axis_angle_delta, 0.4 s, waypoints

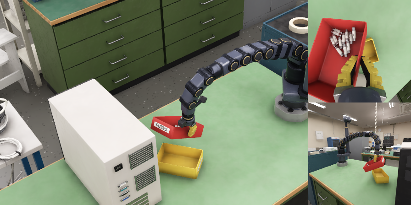R 421 361 171, 4 -16 -99, -81 58 -12, 0. Camera 223 1690 1425, 18 -75 -63, -98 -17 -8

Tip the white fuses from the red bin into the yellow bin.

position: -0.4 2.8 0.7; rotation: 0.81 -0.44 0.40 4.9
